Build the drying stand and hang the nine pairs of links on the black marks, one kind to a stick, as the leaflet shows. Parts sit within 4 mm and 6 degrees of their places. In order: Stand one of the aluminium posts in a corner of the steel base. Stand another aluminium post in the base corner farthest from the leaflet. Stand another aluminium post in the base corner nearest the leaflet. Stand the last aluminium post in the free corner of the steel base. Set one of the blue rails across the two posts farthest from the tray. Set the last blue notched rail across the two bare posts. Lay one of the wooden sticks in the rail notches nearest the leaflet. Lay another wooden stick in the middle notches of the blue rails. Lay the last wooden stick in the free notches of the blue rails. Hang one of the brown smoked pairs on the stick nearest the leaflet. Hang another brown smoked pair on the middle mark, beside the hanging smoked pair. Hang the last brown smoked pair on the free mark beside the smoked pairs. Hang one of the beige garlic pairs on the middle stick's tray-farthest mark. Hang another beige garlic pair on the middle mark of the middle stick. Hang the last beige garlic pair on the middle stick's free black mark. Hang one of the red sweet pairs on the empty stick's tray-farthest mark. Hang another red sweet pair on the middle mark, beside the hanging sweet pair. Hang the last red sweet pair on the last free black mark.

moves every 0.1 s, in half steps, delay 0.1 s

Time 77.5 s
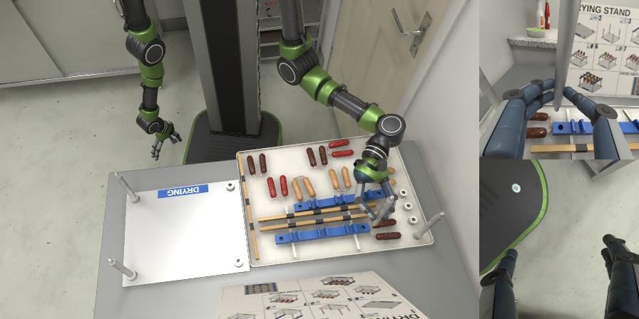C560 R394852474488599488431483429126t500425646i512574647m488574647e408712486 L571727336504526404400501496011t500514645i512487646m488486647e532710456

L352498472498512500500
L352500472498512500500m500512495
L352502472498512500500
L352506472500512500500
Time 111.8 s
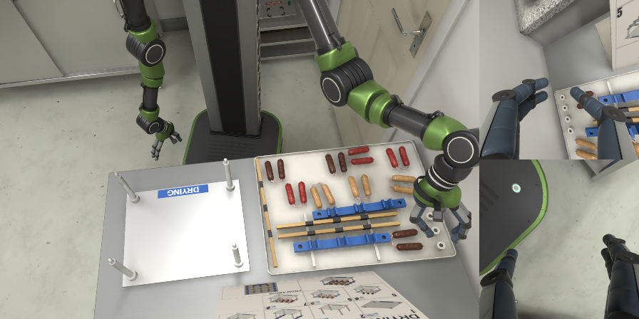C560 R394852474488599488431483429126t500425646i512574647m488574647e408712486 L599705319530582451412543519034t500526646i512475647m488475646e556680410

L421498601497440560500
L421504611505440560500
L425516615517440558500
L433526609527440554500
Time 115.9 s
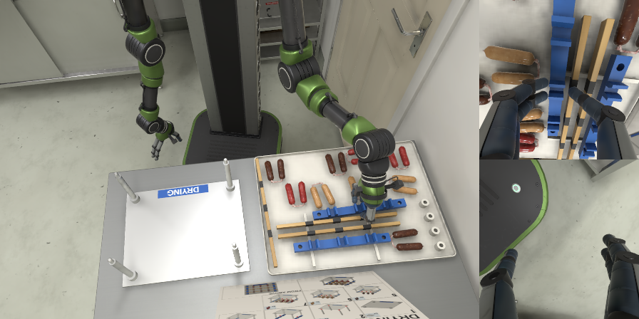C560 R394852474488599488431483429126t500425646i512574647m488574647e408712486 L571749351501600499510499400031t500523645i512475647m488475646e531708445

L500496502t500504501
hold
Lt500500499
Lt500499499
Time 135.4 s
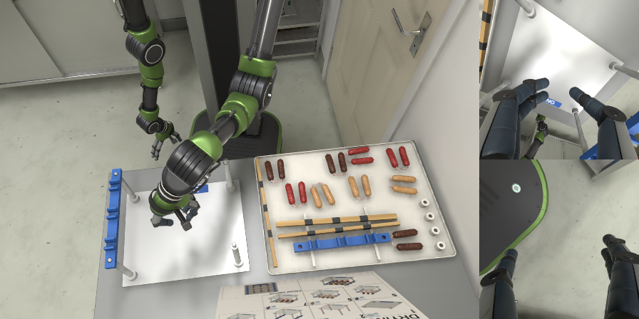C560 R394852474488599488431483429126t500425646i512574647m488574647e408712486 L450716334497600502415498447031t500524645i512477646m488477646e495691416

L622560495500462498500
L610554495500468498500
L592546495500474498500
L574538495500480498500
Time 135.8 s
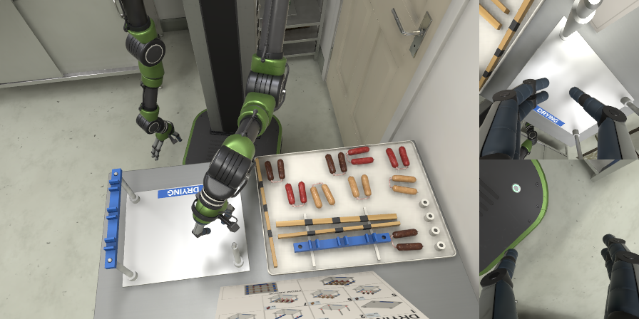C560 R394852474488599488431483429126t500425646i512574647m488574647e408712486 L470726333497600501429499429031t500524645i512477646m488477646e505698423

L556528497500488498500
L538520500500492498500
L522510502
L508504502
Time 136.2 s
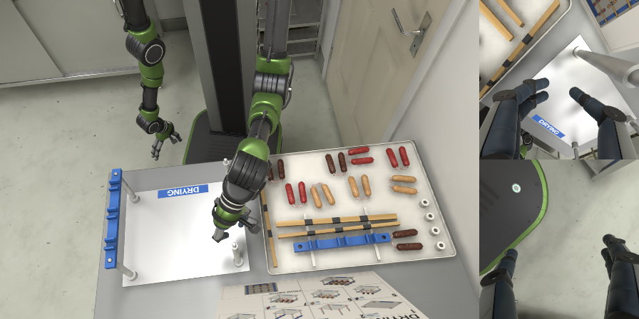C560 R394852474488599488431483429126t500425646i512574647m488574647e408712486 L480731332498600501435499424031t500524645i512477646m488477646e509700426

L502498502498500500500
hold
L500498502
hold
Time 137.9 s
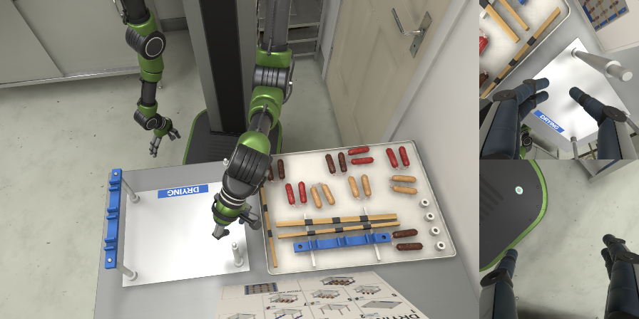C560 R394844473488599488431483429126t500425646i512574647m488574647e409706488 L480723332498600501435499424031t500524645i512477646m488477646e510694426

R500448500e500448500 L500450502e500448498
R500460502e478448478 L500460502e500450502
R500476500e472462472 Le500464502
Re478480478
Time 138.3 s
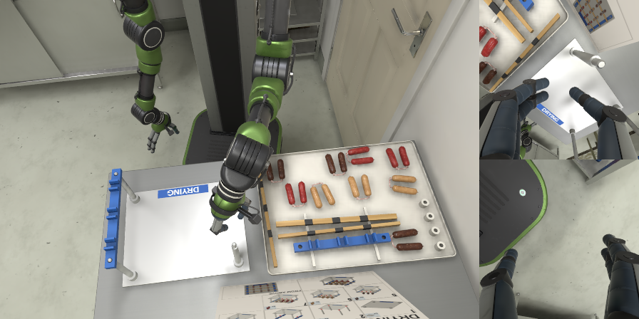C560 R394835474488599488431483429126t500425646i512574647m488574647e410697489 L480715332498600501435499424031t500524645i512477646m488477646e509685426

hold
R500498502
L502496502
hold
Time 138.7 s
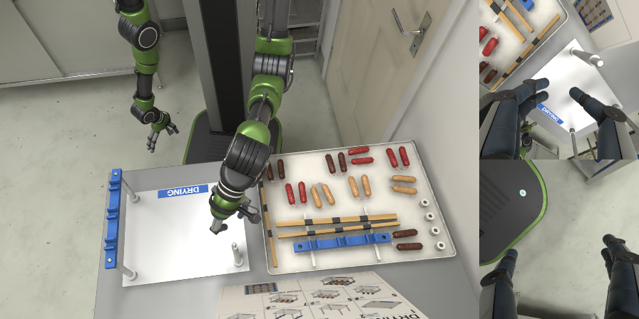C560 R394835474488599488431483429126t500425646i512574647m488574647e408694486 L480714332498600501435499424031t500524645i512477646m488477646e510683426

hold
L522496500500496500500
L548498498500490500500
L584508497500480500500
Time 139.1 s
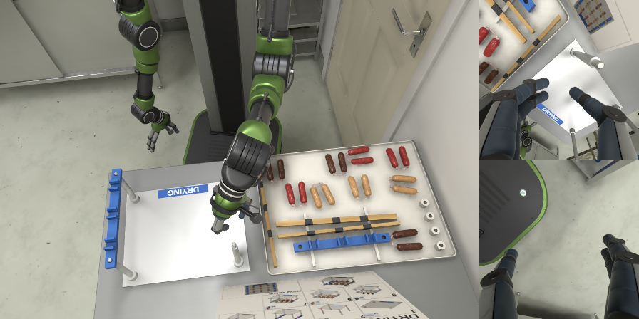C560 R394835474488599488431483429126t500425646i512574647m488574647e408695486 L481714332498600501436499423031t500524645i512477646m488477646e510683426

L610522495500472500500
L632536495500462498500
L644544493500456498500
L648550492500450498500
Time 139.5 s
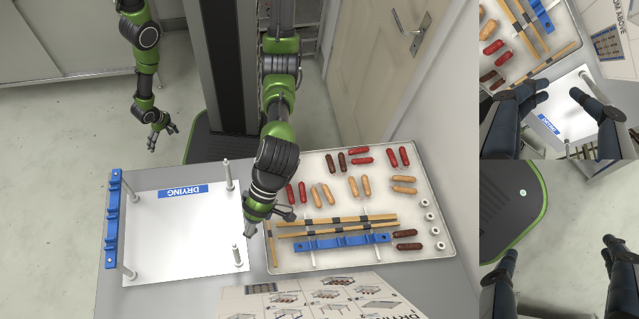C560 R394835474488599488431483429126t500425646i512574647m488574647e408695486 L500718331498600500451499413031t500524645i512477646m488477646e515685429

L648552492500448498500
L648552492500448496500
L646552492500448496500
L636550493500454496500
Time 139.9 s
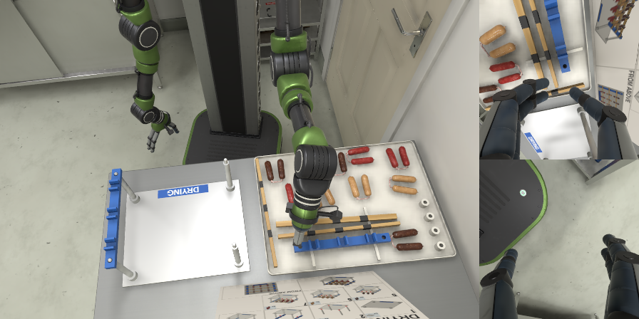C560 R394835474488599488431483429126t500425646i512574647m488574647e408695486 L523726329498600500475500403031t500524645i512477646m488477646e522686431

L624546495500460496500
L606540495500470498500
L588534497498476498500
L566524497498484498500
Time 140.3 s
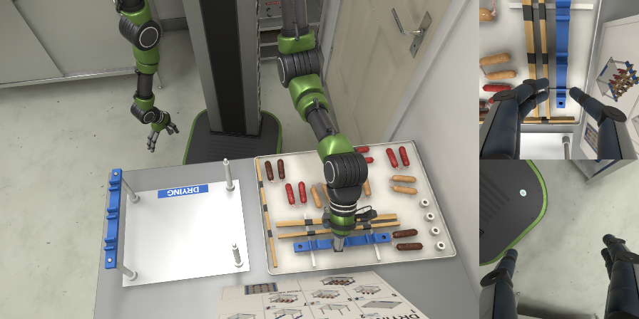C560 R394835474488599488431483429126t500425646i512574647m488574647e408695486 L547736328499600501502501400031t500524645i512477646m488477646e527685430

L546516500498490498500
L526508500500494498500
hold
hold
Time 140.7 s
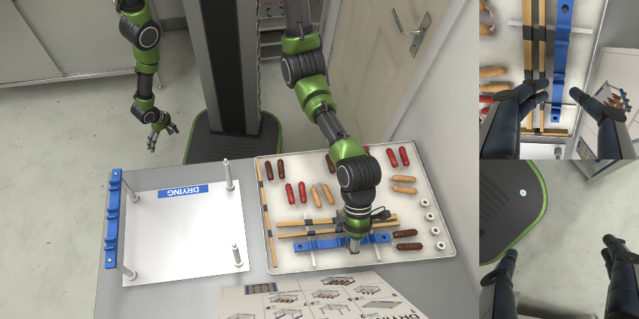C560 R394835474488599488431483429126t500425646i512574647m488574647e408695486 L555739327500600500508500400031t500524645i512477646m488477646e530684428

hold
L500498502
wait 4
L500518502
L500536500
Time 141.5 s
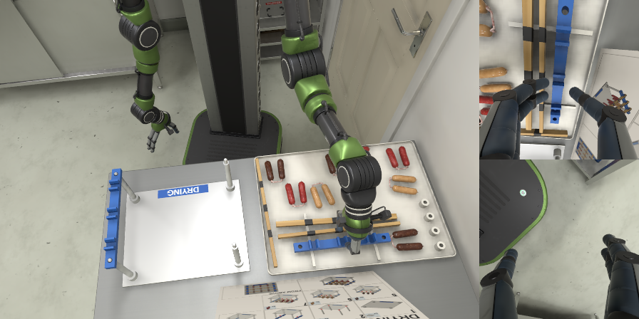C560 R394835474488599488431483429126t500425646i512574647m488574647e408695486 L555739327500600500509500400031t500524645i512477646m488477646e530684428

L500546500
L500544500498500500500
L498536502
L498526502
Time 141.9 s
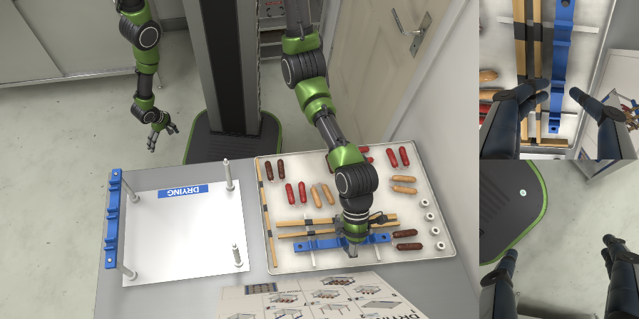C560 R394835474488599488431483429126t500425646i512574647m488574647e408695486 L555746327500600500509500400031t500524645i512477646m488477646e531683428

L500518500
L500514496
hold
hold
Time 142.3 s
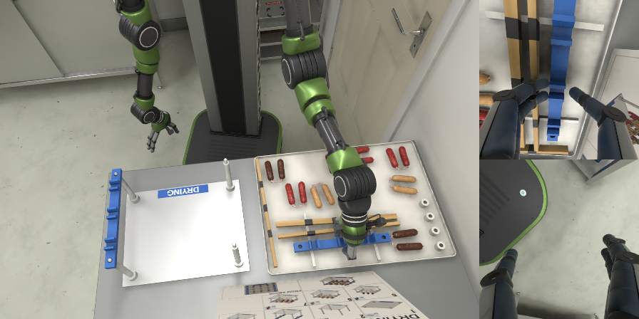C560 R394835474488599488431483429126t500425646i512574647m488574647e408695486 L555750327500600500509500400031t500524645i512477646m488477646e531683427

hold
hold
Lt500496500i500504500m500505500
hold
Lm500505500
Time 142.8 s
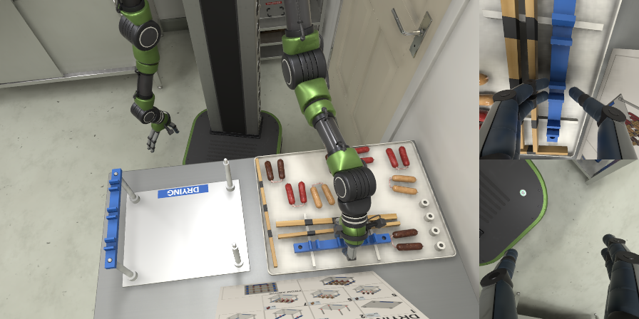C560 R394835474488599488431483429126t500425646i512574647m488574647e408695486 L555751326500600500509500400030t500524645i512477646m488477647e531683427

Lt500496501i500504501m500505500
Li500504501m500505500
Lt500496500i500505500m500502500
Lt500499500i500501500
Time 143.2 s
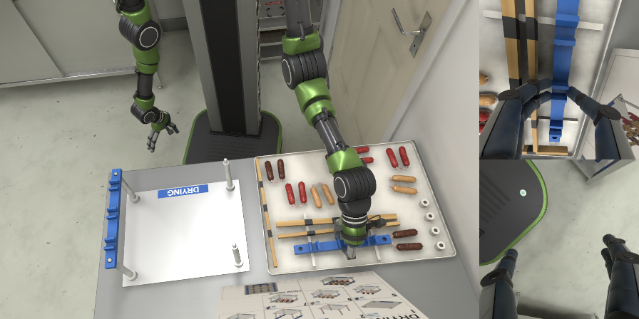C560 R394835474488599488431483429126t500425646i512574647m488574647e408695486 L555751326500600500509500400020t500519646i512482647m488482647e531683427

Lt500493497i500505498m500506498
Lt500487495i500509496m500510496
Lt500483493i500513495m500514495
L500486502m500513495
L500466502t500485494
L490438502500508500500
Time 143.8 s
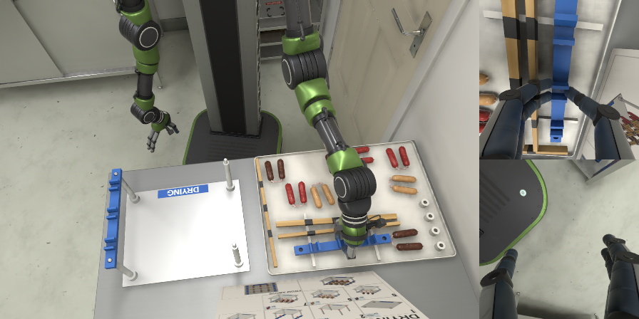C560 R394835474488599488431483429126t500425646i512574647m488574647e408695486 L555750326500600500508500400017t500517645i512483646m488484646e531683427

L474414502500522500500t500488495i500511496m500510496
L450404505500540500500t500486495i500512496m500512496
L428408505500552500500t500485494
L414420505500560500500
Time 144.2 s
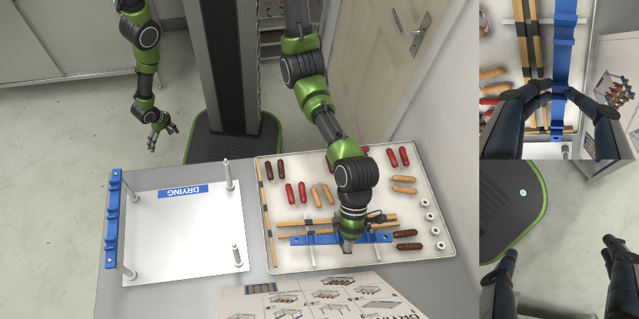C560 R394835474488599488431483429126t500425646i512574647m488574647e408695486 L550736327500600499494499400017t500517645i512483646m488484646e530684428

L410430505500564500500
L410438505502566500500
L412446505502566500500
L412450505502566502500
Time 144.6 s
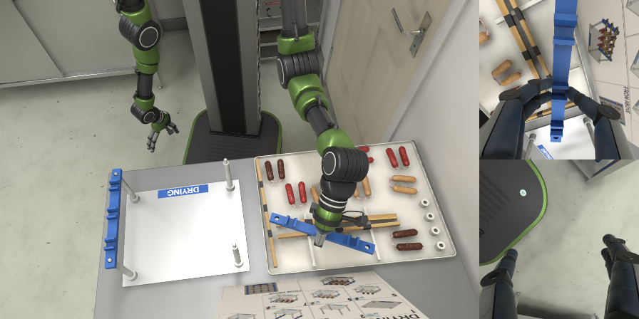C560 R394835474488599488431483429126t500425646i512574647m488574647e408695486 L535724327501600499458500409017t500517645i512483646m488484646e527684428

L414452505500564502500
L412452505500564502500
L412456507500564500500
L410456507500564500500
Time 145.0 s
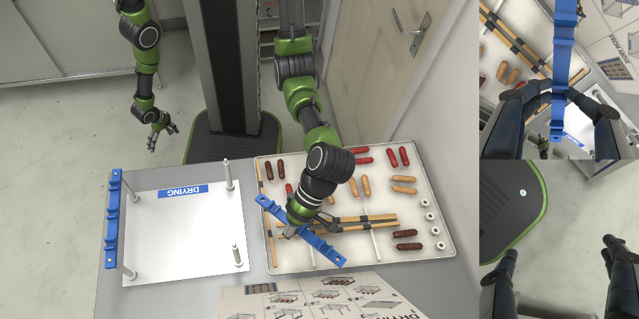C560 R394835474488599488431483429126t500425646i512574647m488574647e408695486 L520717328501600499427500432017t500517645i512483646m488484646e524682424

L408456505502564502500
L406458505502560502500
L408460505502556502500
L414462507500548500500
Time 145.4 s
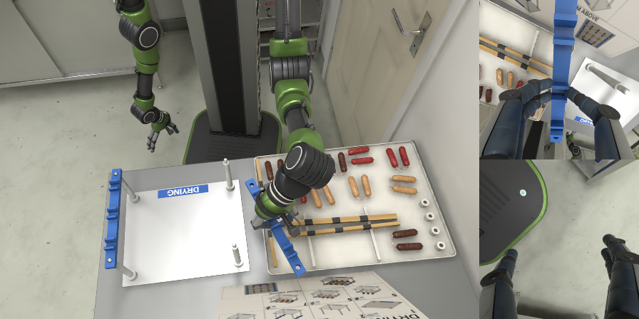C560 R394835474488599488431483429126t500425646i512574647m488574647e408695486 L504710328500600500407500464017t500517645i512483646m488484646e520679418

L422466505500540500500
L434472505500530500500
L450478505500522502500
L466484504500514502500
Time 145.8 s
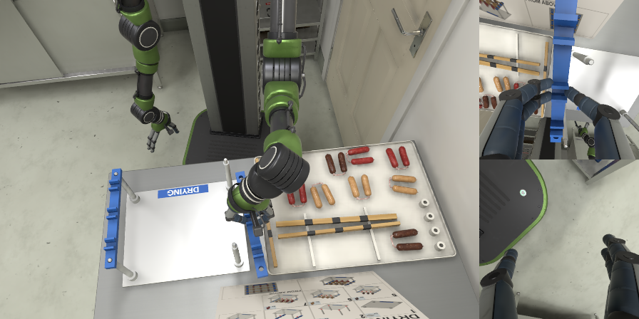C560 R394835474488599488431483429126t500425646i512574647m488574647e408695486 L491704329501600500401501486017t500517645i512483646m488484646e515675414

hold
hold
hold
hold
hold
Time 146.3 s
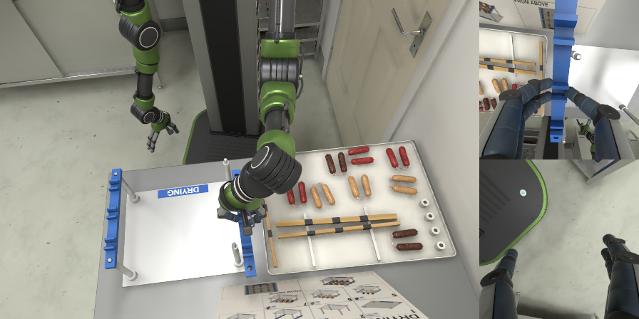C560 R394835474488599488431483429126t500425646i512574647m488574647e408695486 L488703329500600500400500490017t500517645i512483646m488484646e513674412

hold
hold
L500498502
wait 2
L490498518
L482500536
L471500556500502500500
L465500566
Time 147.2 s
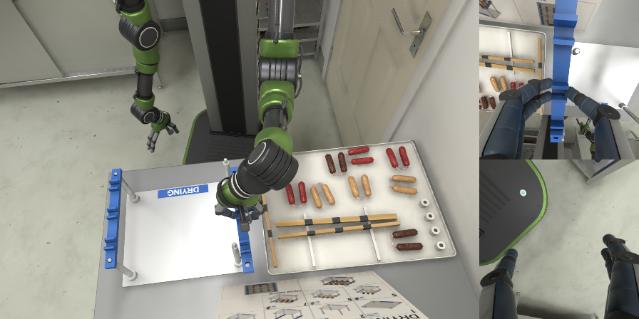C560 R394835474488599488431483429126t500425646i512574647m488574647e408695486 L486703332500600500400500490017t500517645i512483646m488484646e513676414

L465502566500504500500
L469504560
L478508544502502500500
L486510528
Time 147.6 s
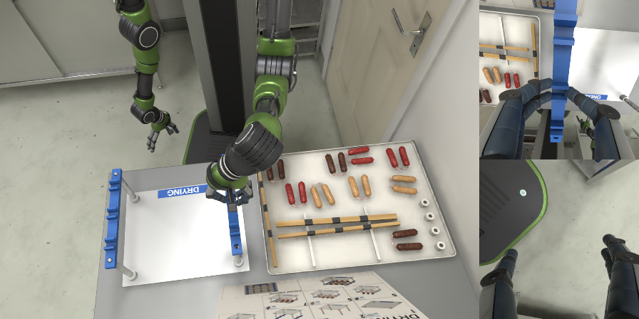C560 R394835474488599488431483429126t500425646i512574647m488574647e408695486 L480704343500600499400500492017t500517645i512483646m488484646e511681422

L494508514
L498504506
hold
hold
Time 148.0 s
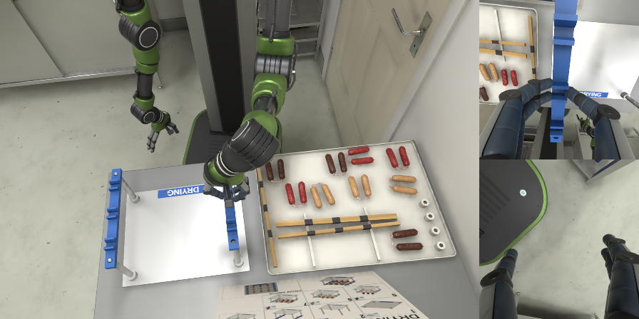C560 R394835474488599488431483429126t500425646i512574647m488574647e408695486 L479705345500600500400500492017t500517645i512483646m488484646e511682425

hold
L502500502
L502506502
L500510502
L500512502t500486494i500513495m500513495
L500512502
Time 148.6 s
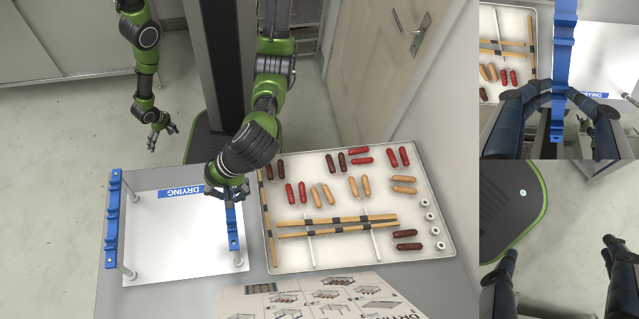C560 R394835474488599488431483429126t500425646i512574647m488574647e408695486 L479707345500600500400500492017t500517645i512483646m488484646e511683425

L500512502
L500512502
L500512502
L502512502
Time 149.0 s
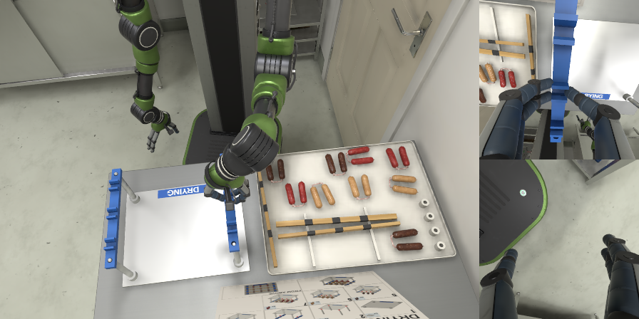C560 R394835474488599488431483429126t500425646i512574647m488574647e408695486 L479709345500600500400500492017t500517645i512483646m488484646e511683426

L502512502
L502512502
L500510502
hold
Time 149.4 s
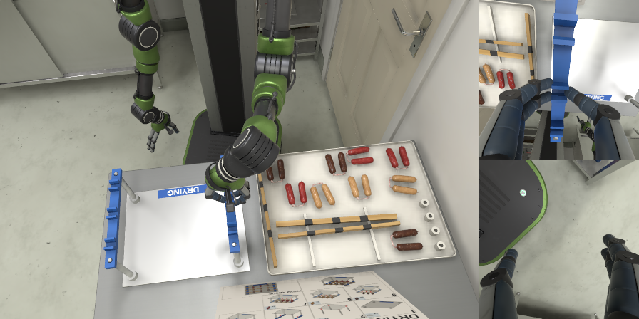C560 R394835474488599488431483429126t500425646i512574647m488574647e408695486 L479711345500600500400500492017t500517645i512483646m488484646e511683427

L500498502
hold
hold
hold
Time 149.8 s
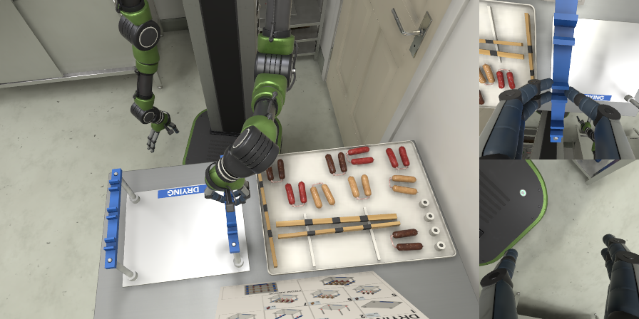C560 R394835474488599488431483429126t500425646i512574647m488574647e408695486 L479711345500600500400500492017t500517644i512483646m488484646e511683427

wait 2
Lt500491497i500508497m500508497
Lt500498499i500502499m500502499
Lt500501500i500499500m500499500
Lt500502500i500498500m500498500
Lt500503500i500497500m500497500
Lt500504500i500496500m500496500
hold
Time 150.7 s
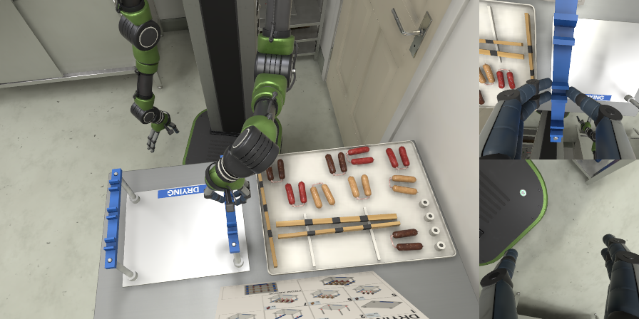C560 R394835474488599488431483429126t500425646i512574647m488574647e408695486 L479711345500600500400500492022t500520645i512481646m488481646e511683427

Lm500497500
L502492502t500502500i500498500m500498500
L502472504t500502501
L514452508498500502500m500499500
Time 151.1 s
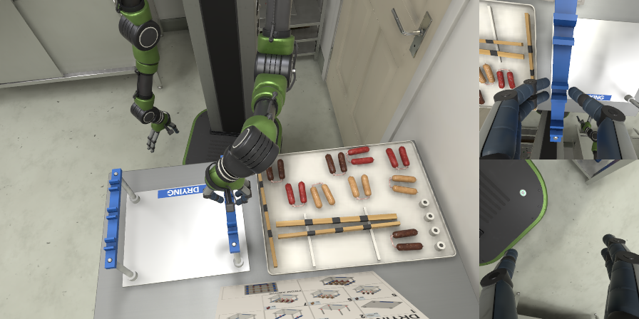C560 R394835474488599488431483429126t500425646i512574647m488574647e408695486 L479711345500600500400500492029t500523645i512477646m488478646e511683427

L544442520498500508500
L578458533498498516500
L604502543498496522500
L608554547498496526500
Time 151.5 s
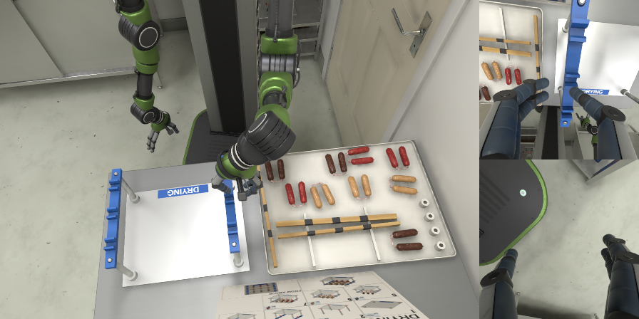C560 R394835474488599488431483429126t500425646i512574647m488574647e408695486 L487703348494600499401494492031t500525646i512476646m488477646e514684427

L590598539498496530500
L566622529498496530500
L542630520498496528500
L526620512498498522500
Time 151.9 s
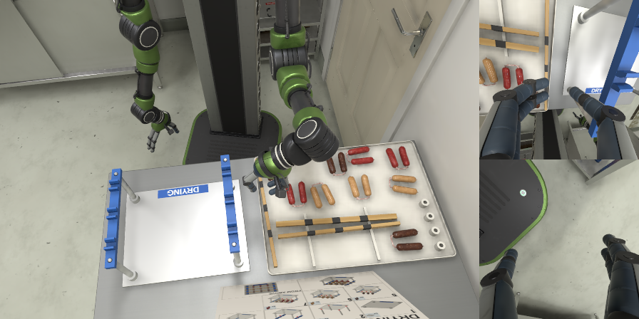C560 R394834474488599488431483429126t500425646i512574647m488574647e408695486 L502719354477597498403477490031t500525646i512476646m488477646e522689440

L514598508498498516500
L508576506498498512500
L504562504498498508500
L502550504498498506500
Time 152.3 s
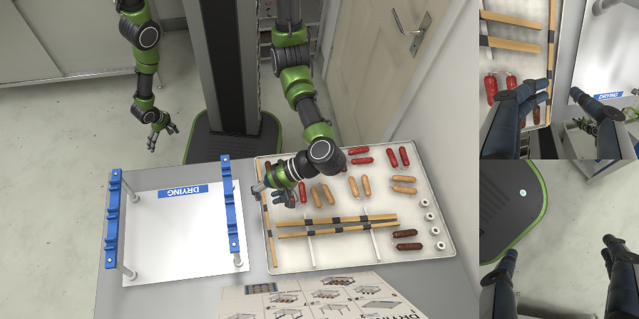C560 R394835474488599488431483429126t500425646i512574647m488574647e408695486 L504736355467594497406467489031t500525646i512476646m488477646e523691444

L502532502
L502514502498500502500
hold
L500498502
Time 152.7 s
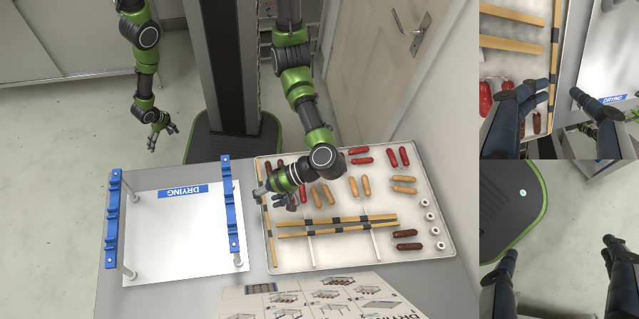C560 R394835474488599488431483429126t500425646i512574647m488574647e408695486 L504742356465593496407464489031t500525646i512476646m488477646e524691445

hold
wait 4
L498516500t500495500i500505500m500505500
L498534500
L496546500t500494500
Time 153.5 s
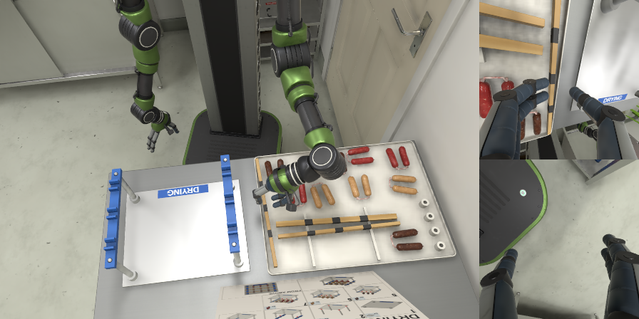C560 R394835474488599488431483429126t500425646i512574647m488574647e408695486 L504742355465593495407464489030t500524646i512477646m488477646e524691445

L496546502t500496500i500505500m500504500
L498538502t500495498i500503499m500503499
L500530502t500499500i500503500m500502500
L500522502t500495498i500503499m500503499
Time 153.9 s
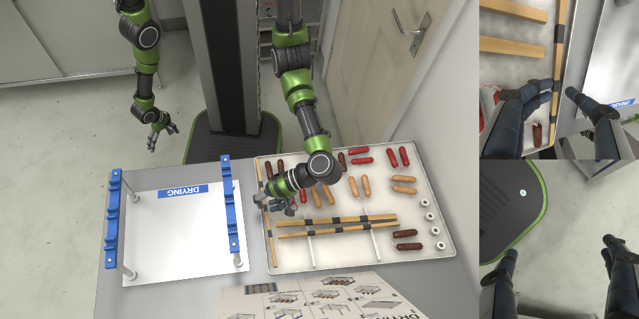C560 R394835474488599488431483429126t500425646i512574647m488574647e408695486 L504750355465593496407464489018t500517645i512483646m488483646e524691444

L500516502500500498500t500501501i500501501m500501501
L506508502502500490500t500496499i500503499m500503499
L510502502502500482500t500502501i500499501m500500501
L514498502502500476500
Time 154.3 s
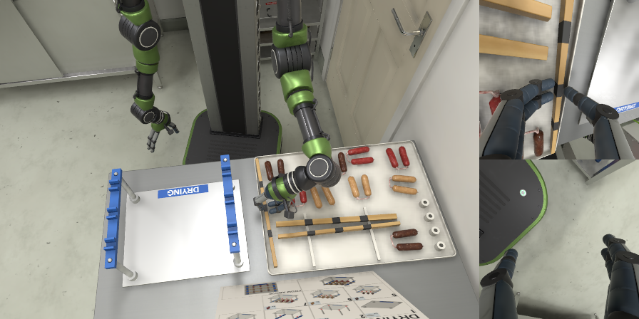C560 R394835474488599488431483429126t500425646i512574647m488574647e408695486 L504753355466594496407466489014t500515645i512485646m488485646e524690443

L514498504502500474500t500503501
L508502504502500478500
L500506502502500484500
L498506502502500490500
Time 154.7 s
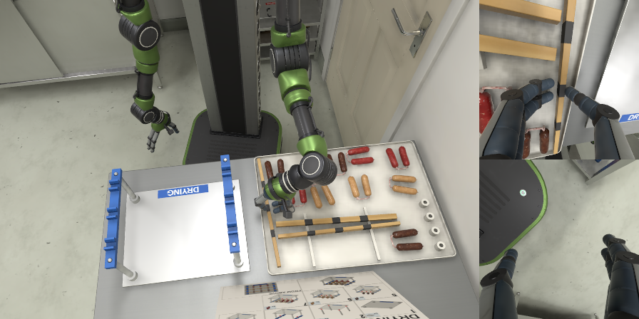C560 R394835474488599488431483429126t500425646i512574647m488574647e408695486 L506753356480598497403479488016t500517646i512484647m488484647e523691444

hold
hold
hold
Lt500495500i500505500m500505500
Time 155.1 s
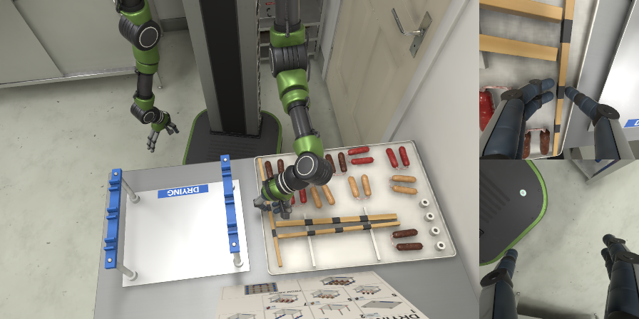C560 R394835474488599488431483429126t500425646i512574647m488574647e408695486 L506754356484599498402484488016t500517646i512484647m488485647e522691444

Li500506500m500506500
Lt500494500m500506500
Lt500494500i500506500m500506500
Lt500497499i500503499m500503499
Lt500494497i500505497m500505497
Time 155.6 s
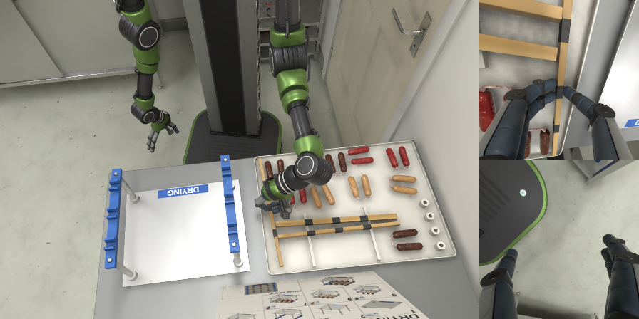C560 R394835474488599488431483429126t500425646i512574647m488574647e408695486 L506754356484599498402484488008t500513646i512488648m488489648e522691444

Lt500491495i500507496m500507496
hold
L500494500
L500476502t500493497
